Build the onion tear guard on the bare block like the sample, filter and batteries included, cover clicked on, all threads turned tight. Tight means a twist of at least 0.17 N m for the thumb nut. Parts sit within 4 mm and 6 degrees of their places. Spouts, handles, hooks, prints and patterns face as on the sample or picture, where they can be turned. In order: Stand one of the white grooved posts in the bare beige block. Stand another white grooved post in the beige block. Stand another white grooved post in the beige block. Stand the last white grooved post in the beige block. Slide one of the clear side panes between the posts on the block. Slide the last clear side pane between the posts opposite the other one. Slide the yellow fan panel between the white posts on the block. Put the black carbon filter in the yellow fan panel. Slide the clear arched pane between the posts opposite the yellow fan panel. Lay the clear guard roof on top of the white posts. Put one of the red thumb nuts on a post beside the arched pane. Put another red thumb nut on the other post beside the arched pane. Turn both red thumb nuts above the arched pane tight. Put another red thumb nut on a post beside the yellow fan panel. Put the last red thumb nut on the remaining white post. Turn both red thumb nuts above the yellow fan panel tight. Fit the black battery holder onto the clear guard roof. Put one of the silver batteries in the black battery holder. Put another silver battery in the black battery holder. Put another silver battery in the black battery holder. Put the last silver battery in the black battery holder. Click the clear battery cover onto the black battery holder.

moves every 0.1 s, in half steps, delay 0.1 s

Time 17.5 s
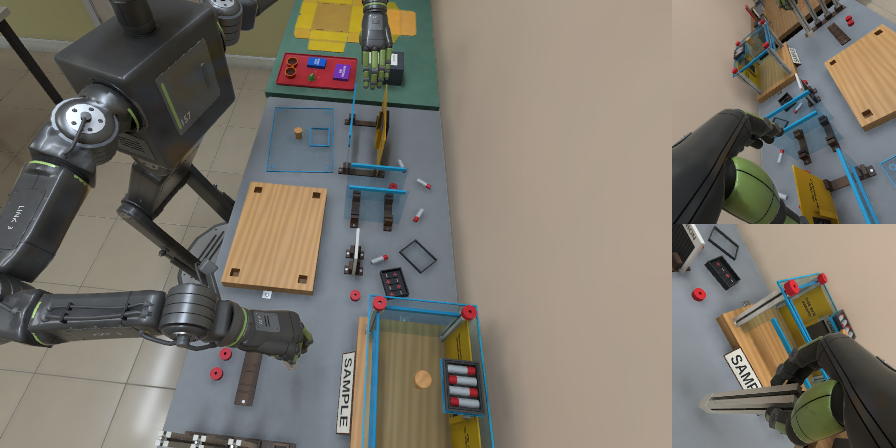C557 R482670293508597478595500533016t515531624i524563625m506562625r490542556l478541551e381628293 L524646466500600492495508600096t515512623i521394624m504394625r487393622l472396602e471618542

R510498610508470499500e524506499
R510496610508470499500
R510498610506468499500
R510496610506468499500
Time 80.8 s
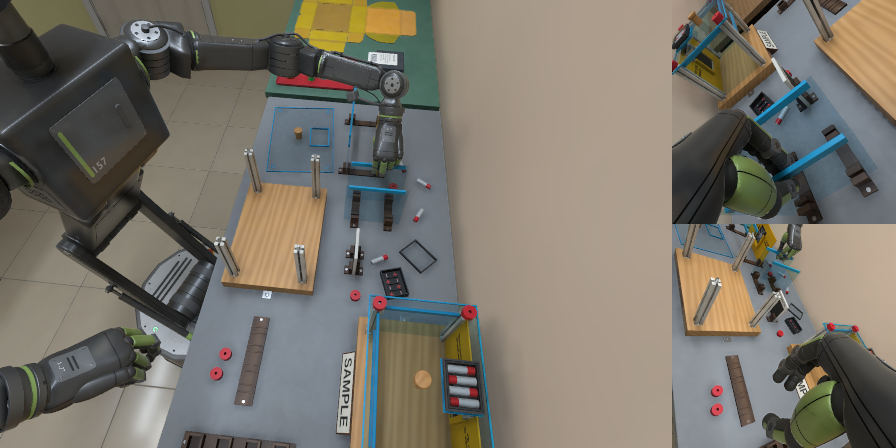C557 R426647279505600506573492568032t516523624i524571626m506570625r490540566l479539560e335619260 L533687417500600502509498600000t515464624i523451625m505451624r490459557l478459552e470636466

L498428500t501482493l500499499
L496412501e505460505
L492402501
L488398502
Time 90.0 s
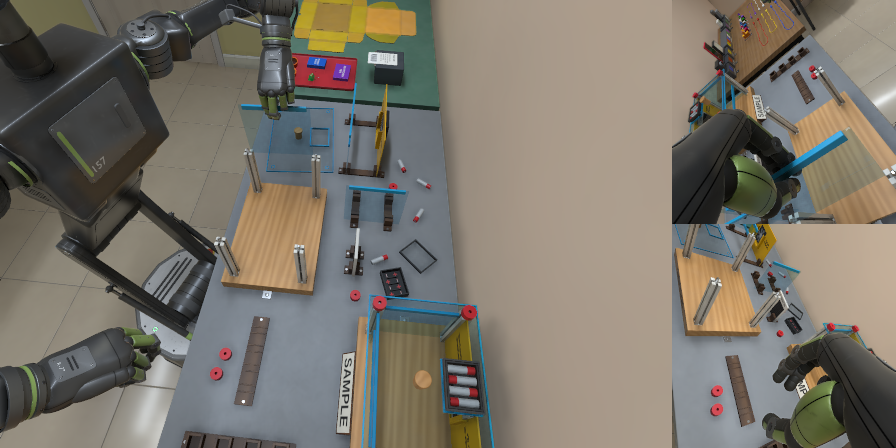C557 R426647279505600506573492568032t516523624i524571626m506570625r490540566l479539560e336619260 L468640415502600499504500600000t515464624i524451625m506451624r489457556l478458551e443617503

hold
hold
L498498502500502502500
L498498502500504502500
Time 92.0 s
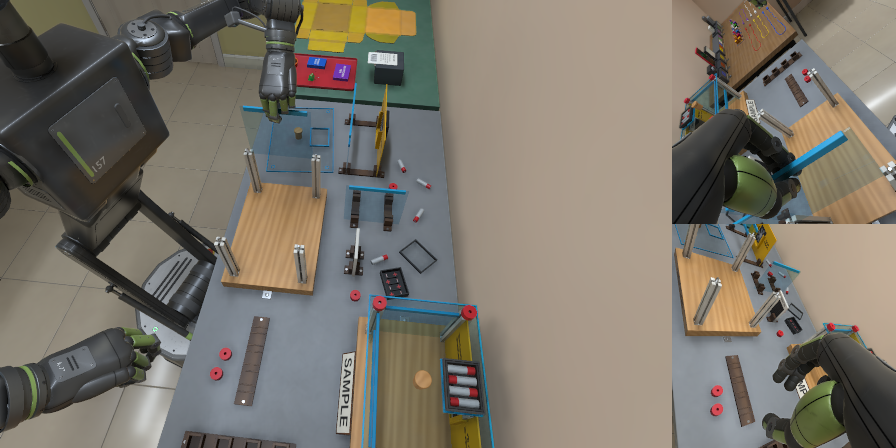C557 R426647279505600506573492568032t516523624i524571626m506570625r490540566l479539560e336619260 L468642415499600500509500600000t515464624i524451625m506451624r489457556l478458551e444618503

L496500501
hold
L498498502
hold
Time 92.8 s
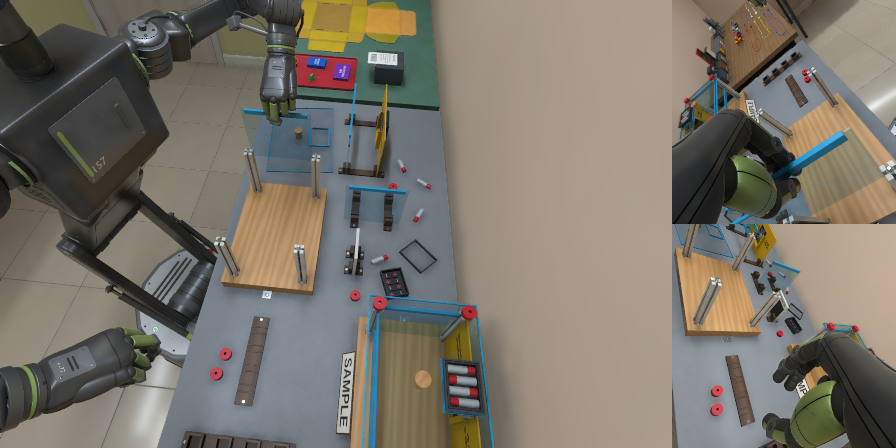C557 R426647279505600506573492568032t516523624i524571626m506570625r490540566l479539560e336619260 L468644416499600498509502600000t515464624i524451625m506451624r489457556l478458551e442618504

L500524512492500501500
L499512506
hold
L498498500
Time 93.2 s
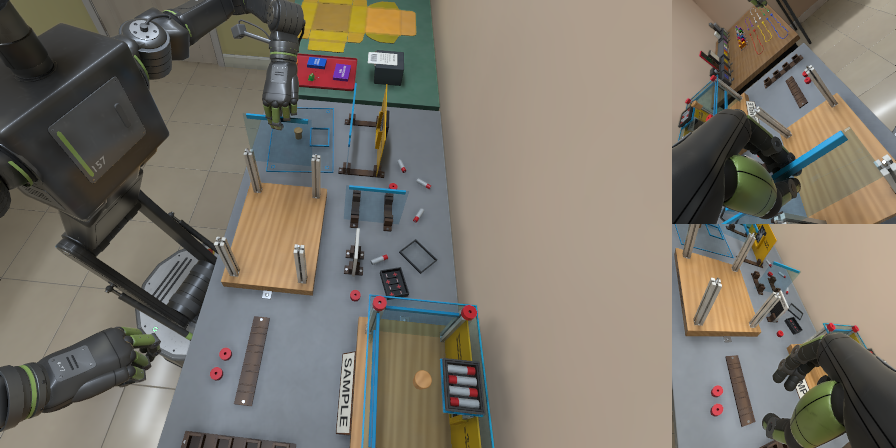C557 R426647279505600506573492568032t516523624i524571626m506570625r490540566l479539560e336619260 L468649418498600494509506599000t515464624i524451625m506451624r489457556l478458551e437617507

hold
L498500502
L498514500
L498528500
L498530500
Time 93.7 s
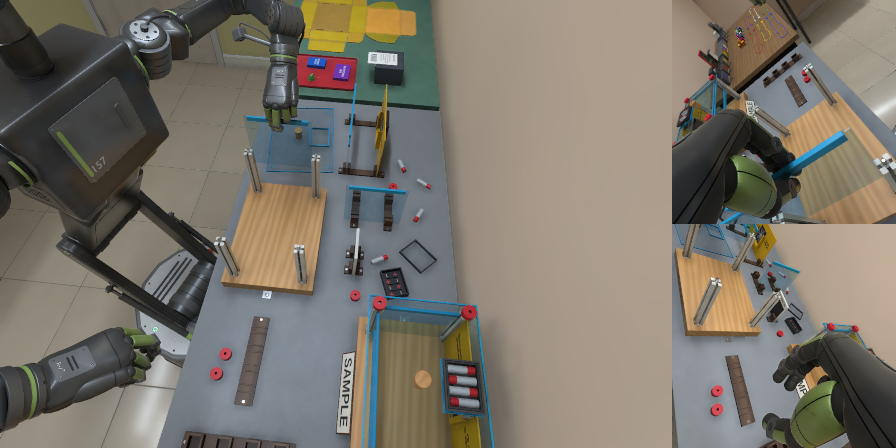C557 R426647279505600506573492568032t516523624i524571626m506570625r490540566l479539560e336619260 L468651417498600494509506599000t515464624i524451625m506451624r489457556l478458551e437618507

L498524500
L498514500
hold
hold
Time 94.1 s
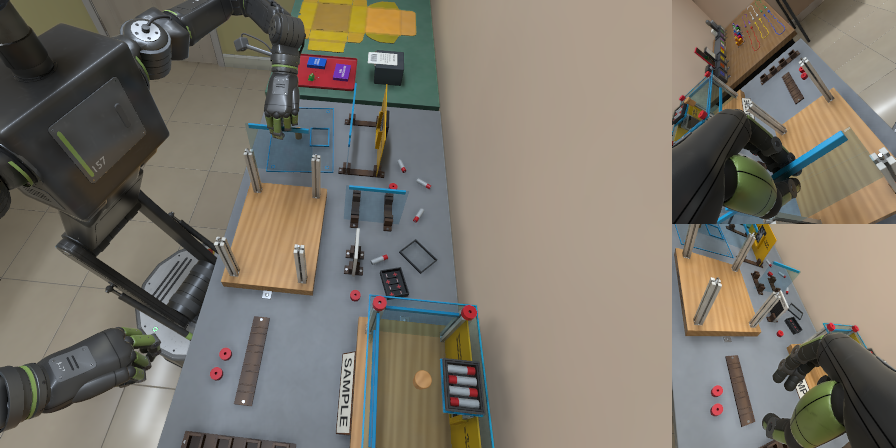C557 R426647279505600506573492568032t516523624i524571626m506570625r490540566l479539560e336619260 L468656417498600494509506599000t515464624i524451625m506451624r489457556l478458551e436618507

hold
L498518500
L500542500
L498560502
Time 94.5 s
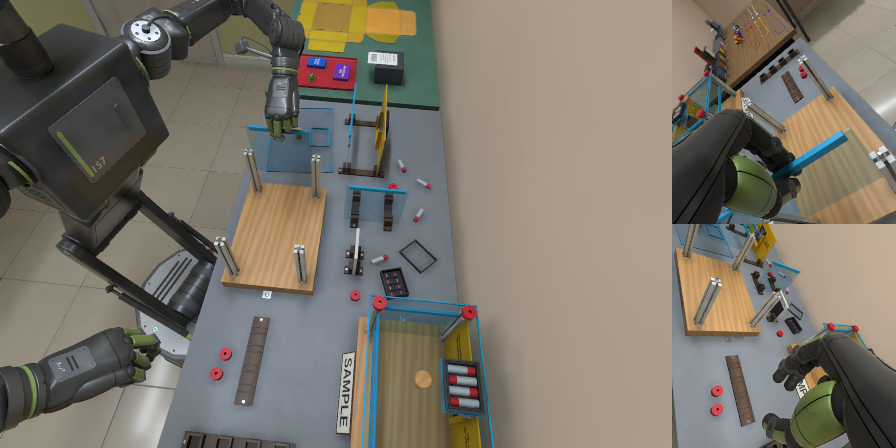C557 R426647279505600506573492568032t516523624i524571626m506570625r490540566l479539560e336619260 L468659417498600494509506599000t515464624i524451625m506451624r489457556l478458551e436618507

L498566502498502500500
L498570502
L498566500500500500500
L498550500
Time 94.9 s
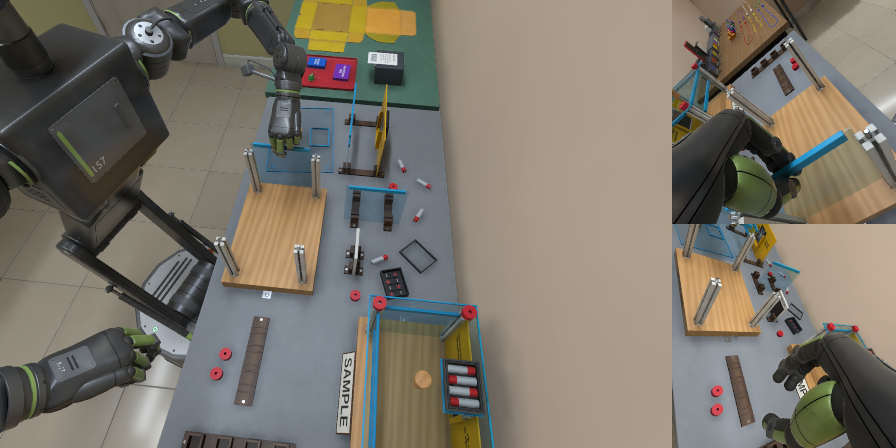C557 R426647279505600506573492568032t516523624i524571626m506570625r490540566l479539560e336619260 L469672417498600493510507599000t515464624i524451625m506451624r489457556l478458551e436620507

L498534500
L498522500
L498514502
L498506502t502483494i497510496m499507496
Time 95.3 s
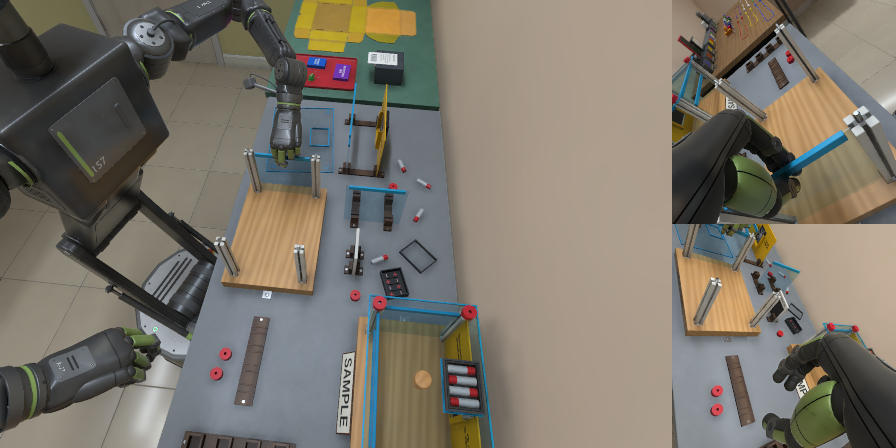C557 R426647279505600506573492568032t516523624i524571626m506570625r490540566l479539560e336619260 L469681417498600493509507599000t515464623i524451625m506451624r489457556l478458551e437621507

L498506502
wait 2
L498504502t501491497i498505498m500503498
L498502502t500499500i499500500m500500501
L498500502t500502500i500498500m500498500
Lt500504500i501495501m500496500
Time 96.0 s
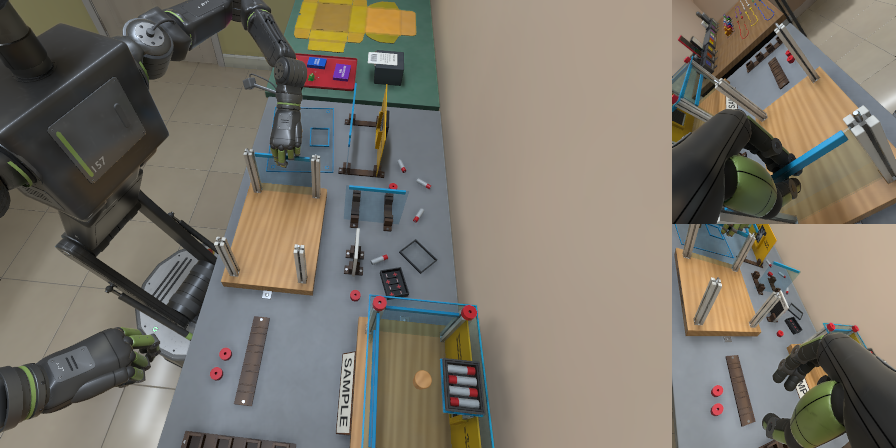C557 R426647279505600506573492568032t516523624i524571626m506570625r490540566l479539560e336619260 L469681417498600494509507599000t516465624i524451625m506451624r489457556l478458551e437621507

L498498502t500507500i501487501m500489500r500501502l500501501
Lt500507500i500487499m500489500r500501504l501503503
Lt500501500i499492499m500492501l501502505
Lt500497501r500501506
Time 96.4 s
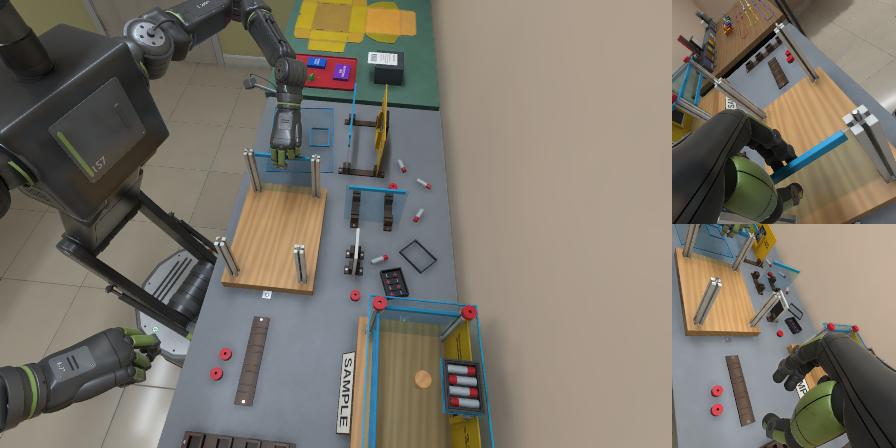C557 R426647279505600506573492568032t516523624i524571626m506570625r490540566l479539560e336619260 L469681417498600494509506599012t516470624i525443626m506443624r490458557l478459551e437621507

Ll500500502
Lr500501504l500500502
L498494500t500506499i500494500m500494500r500500502
L498476500t499509499i500491500m500490500r500500502l501500502
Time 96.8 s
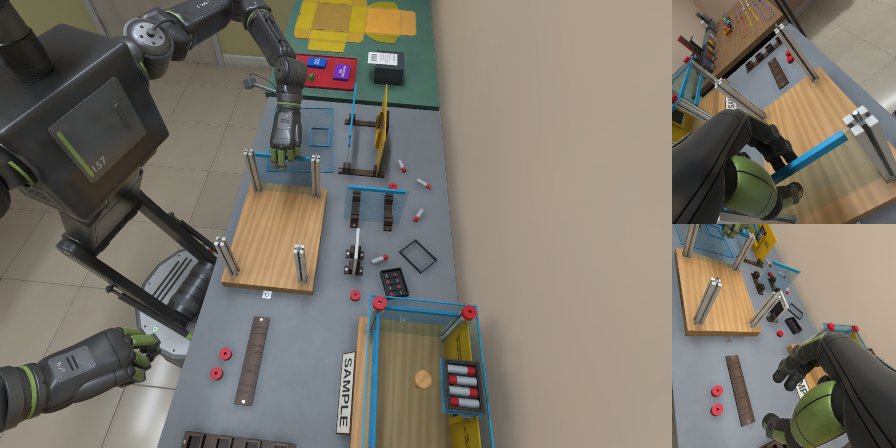C557 R426647279505600506573492568032t516523624i524571626m506570625r490540566l479539560e336619260 L469681417498600494509506599016t516469625i524437625m506438625r490459564l478461556e437621507

L500454500m500492500l501500502
L500440500t500505500
L506440499l500500501
L531452491l500500501
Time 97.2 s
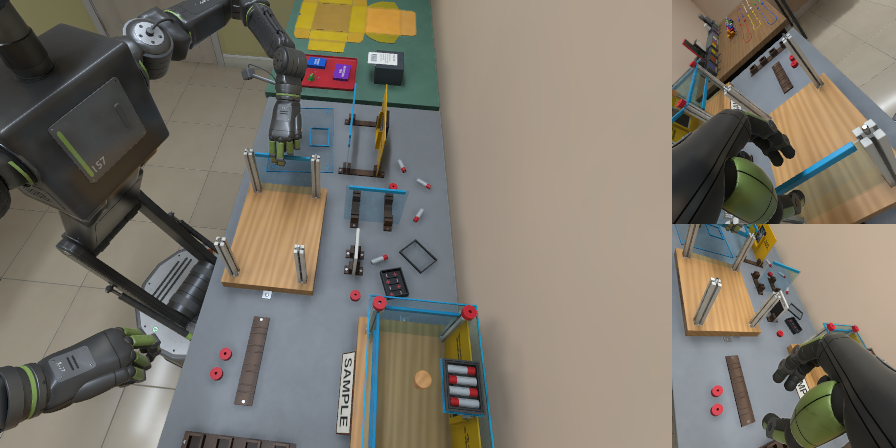C557 R426647279505600506573492568032t516523624i524571626m506570625r490540566l479539560e336619260 L469673417498600494509507599034t515477624i524429625m506429625r490459566l479461559e436620507

L560466481502500500500e552516468
L585482473504500499500
L599492469504500499500
L600502467504500499500
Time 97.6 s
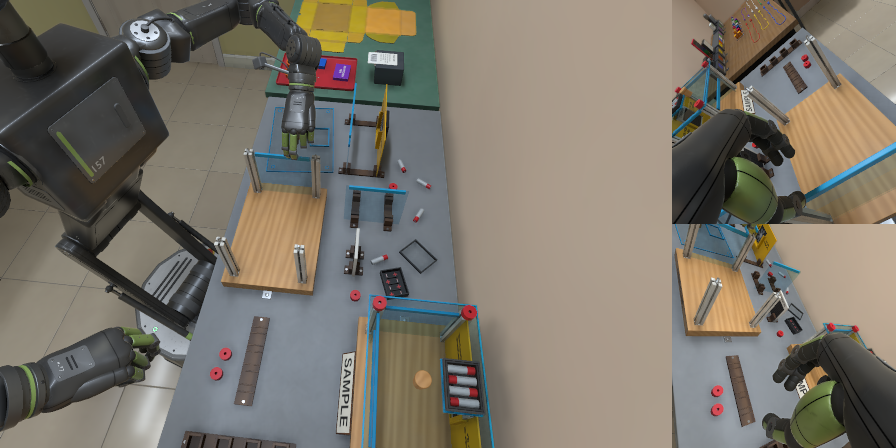C557 R426647279505600506573492568032t516523624i524571626m506570625r490540566l479539560e336619260 L478665414498600494509506599035t515478624i524428625m506428625r490459566l478461559e445623501

L600504467504500497500
L600506467504498497500
L601506469506498497500e559506422
L601510469
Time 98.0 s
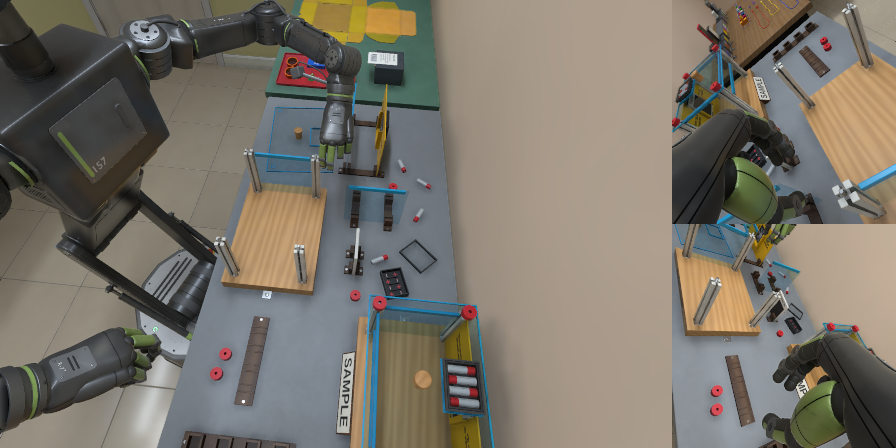C557 R426647279505600506573492568032t516523624i524571626m506570625r490540566l479539560e336619260 L503666406498600497509503600035t515479624i524428625m506428625r490459566l478461559e460628487

L601514469503500495500
L593522470504500497500
L579524476504500497500
L552528484
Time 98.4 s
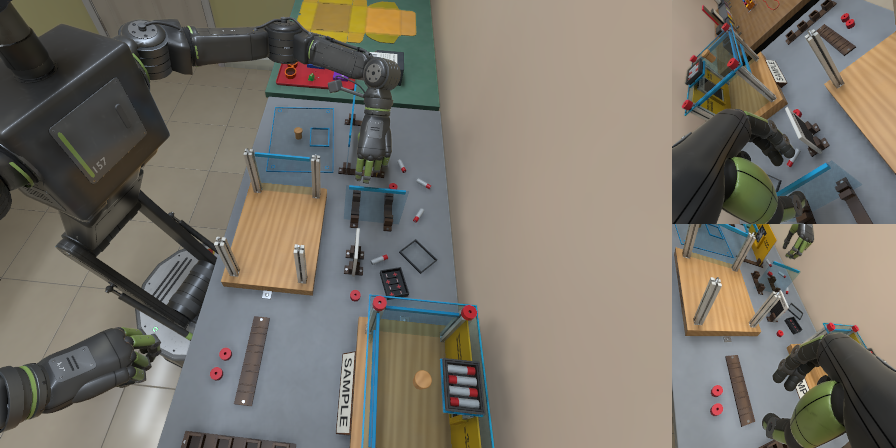C557 R426647279505600506573492568032t516523624i524571626m506570625r490540566l479539560e335619260 L524670400498600500509500600035t515479624i524428625m506428625r490459566l478461559e471629467

L527526494
L510516501
hold
L498498502502500498500
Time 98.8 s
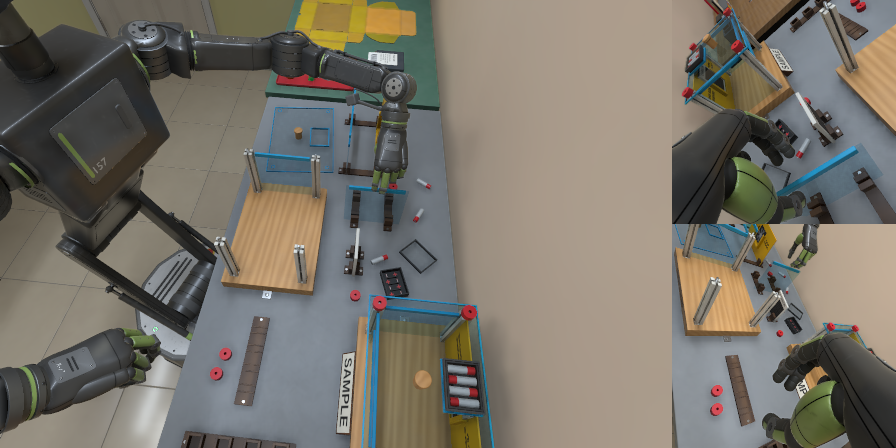C557 R426647279505600506573492568032t516523624i524571626m506570625r490540566l479539560e335619260 L532675397499600501509499600035t515479624i524428625m506428625r490459566l478461559e474630458

L498498502
hold
L498500502t500496500i500504500m500505500
L498510502
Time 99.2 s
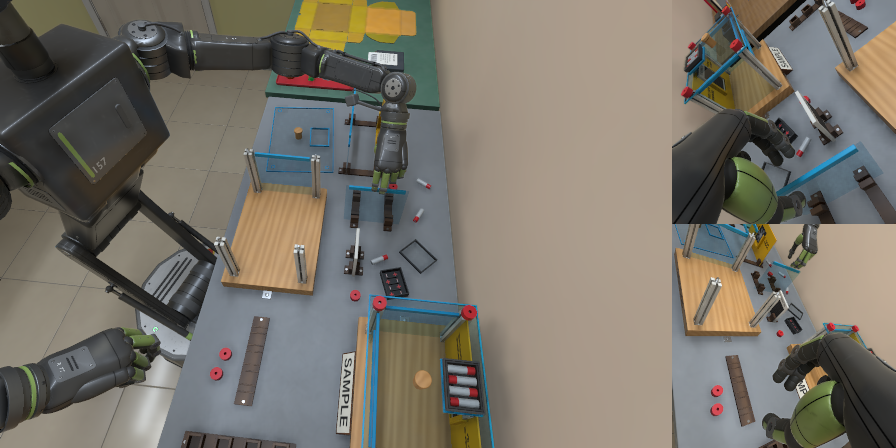C557 R426647279505600506573492568032t516523624i524571626m506570625r490540566l479539560e335619260 L532675397500600502509498600035t515479624i524428625m506428625r490459566l478461559e474630458

L498524502t500496500i500504500m500505500
L498536502t500497500i500504500m500505500
L498542502t500497500i500504500m500505500
L498538500t500497500i499504500m500505500
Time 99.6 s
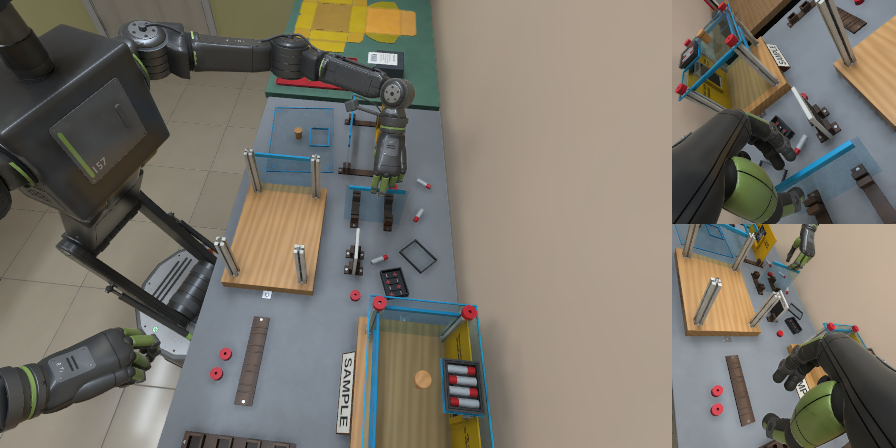C557 R426647279505600506573492568032t516523624i524571626m506570625r490540566l479539560e335619260 L532679397500600502509498600026t515474624i524433625m506434625r490459566l478461559e473632458

L498530500500500498500t500497500i499504500m500505500
L498518500t500496500i500504500m500505500
L498510502t500496500i500504500m500505500
L498502502t500502500i500504500m500505500
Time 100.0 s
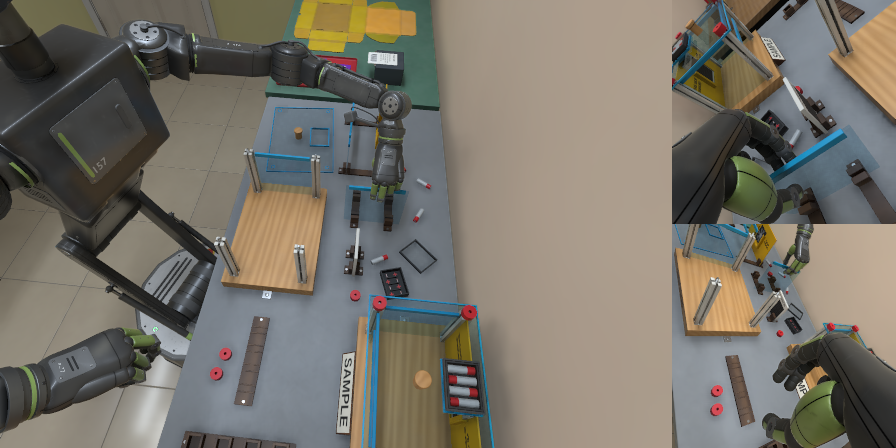C557 R426647279505600506573492568032t516523624i524571626m506570625r490540566l479539560e335619260 L532687397500600502509498600015t515470624i523439625m506441625r490459566l478461559e473636457

L498500502i500505500m500505500
Li500505500m500505500
Li500505500
Li500505500
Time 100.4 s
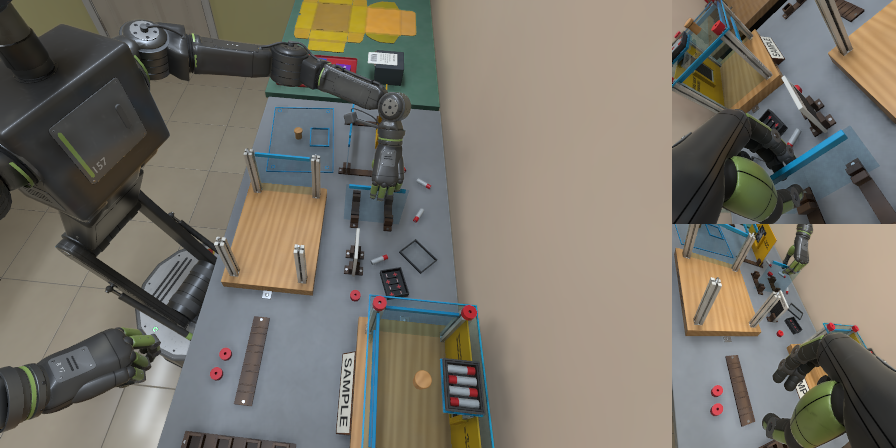C557 R426647279505600506573492568032t516523624i524571626m506570625r490540566l479539560e335619260 L532688397500600502509498600011t515472624i524444625m506447625r490459566l478461559e473636457

Lt500495499i500501499m500502499
Lt501488498i499503498m500505498r500500498l501500498
Lt500494500i500502500m500501500r500501500l501500500
Lt499500501m500499501
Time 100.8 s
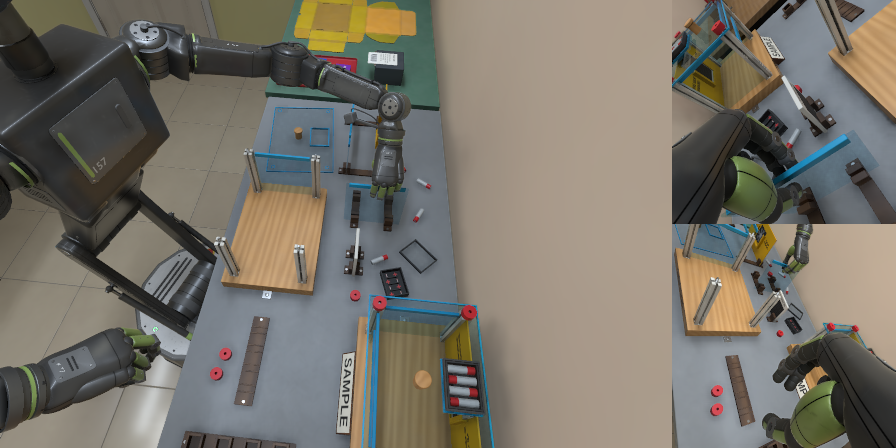C557 R426647279505600506573492568032t516523624i524571626m506570625r490540566l479539560e335619260 L532688397500600502509498600003t516467623i523448624m506451625r490459566l479461559e473636457

Lt500496499i500500499m499504498r501500500
Lt501487495i498504497m499508495r500500497l500500498
Lt502481493i498506496m499510494
Lt502483494r500500497l501500497
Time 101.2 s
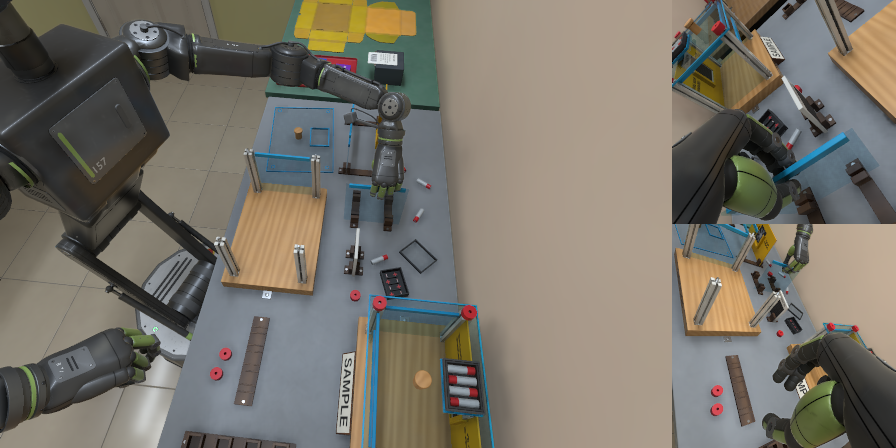C557 R426647279505600506573492568032t516523624i524571626m506570625r490540566l479539560e335619260 L532688397500600502509498600000t515466624i523450624m506451625r490460565l479461559e473636457

Lt502483494i499507498m499511495r500500497l501499497
hold
Li498506498r500500497l500500498
L498498502t503482493m503510494r500500497l500500498
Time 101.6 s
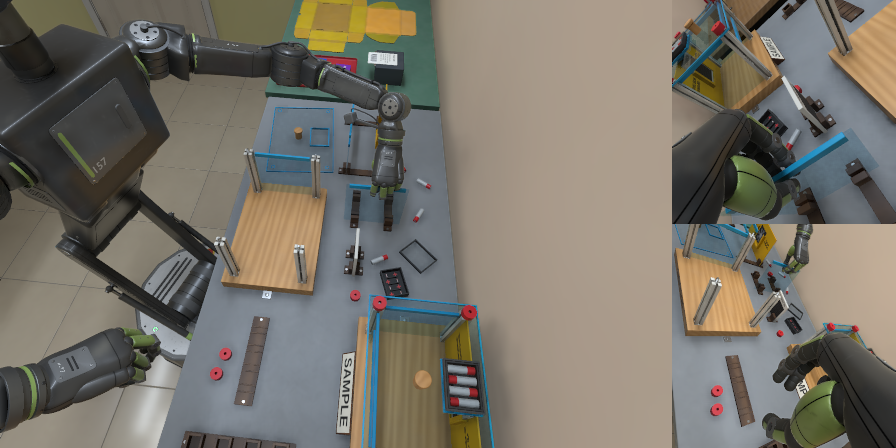C557 R426647279505600506573492568032t516523624i524571626m506570625r490540566l479539560e335619260 L532688397500600502509498600000t515464623i523451624m503452625r490460561l479460555e473636457

hold
Lr500499498l500499498
hold
L498492502e502490500
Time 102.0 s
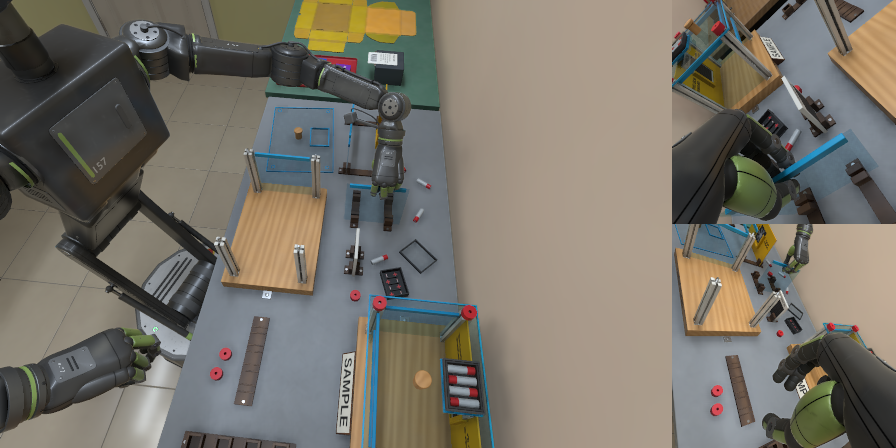C557 R426647279505600506573492568032t516523624i524571626m506570625r490540566l479539560e335619260 L532688397500600502509498600000t514465623i522452624m502452625r490460558l479460552e473636457

L498484502t502481493m503511493r499499499l500499499
L498470502
L494458499
L487444494m501510494r500498499
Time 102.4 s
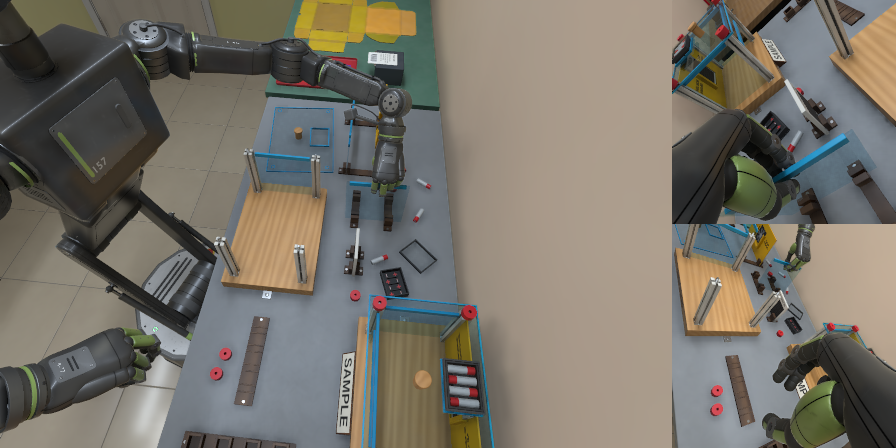C557 R426647279505600506573492568032t516523624i524571626m506570625r490540566l479539560e335619260 L532684397500600502509498600000t514465623i522452624m504452625r490459557l478459551e473634458

L478436489
L463434479
L449434467
L435438457
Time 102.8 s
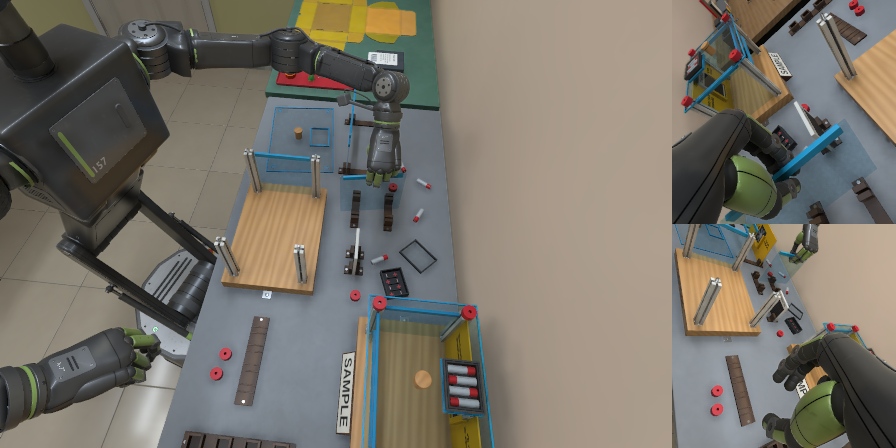C557 R426647279505600506573492568032t516523624i524571626m506570625r490540566l479539560e335619260 L526671393501600502509498600000t516464623i522450624m506453624r490457556l478458551e473630461

L426440450e499480510
L422444449e501478506
L419450447498500502500t500482493i499508496m499509495e502482500
L419452447e503480495
